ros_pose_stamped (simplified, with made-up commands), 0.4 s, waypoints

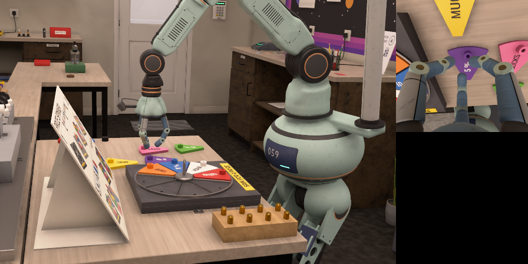R 451 -182 69, 0 1 -100, -82 -57 -1, 27, tips 0 -22 147, 19 11 146, -19 11 146. Base. Camera 1178 1100 500, -56 -79 -26, -82 57 5
pose: {position: {x: 0.4511, y: -0.1820, z: 0.0695}, orientation: {x: -0.885, y: 0.465, z: 0.000, w: 0.004}}
gripper: {position: 0.0271}
thumb: {thumb_x: 0.0000, thumb_y: -0.0216, thumb_z: 0.1467}
index: {index_x: 0.0186, index_y: 0.0107, index_z: 0.1463}
middle: {middle_x: -0.0186, middle_y: 0.0109, middle_z: 0.1460}
base: {forward: 0.0000, left: 0.0000, turn_left: 0.000}

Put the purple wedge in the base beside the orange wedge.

pose: {position: {x: 0.4442, y: -0.1932, z: 0.0615}, orientation: {x: -0.885, y: 0.465, z: 0.001, w: 0.001}}
gripper: {position: 0.0270}
index: {index_x: 0.0190, index_y: 0.0108, index_z: 0.1464}
middle: {middle_x: -0.0178, middle_y: 0.0105, middle_z: 0.1461}
base: {forward: -0.0002, left: 0.0000, turn_left: 0.000}
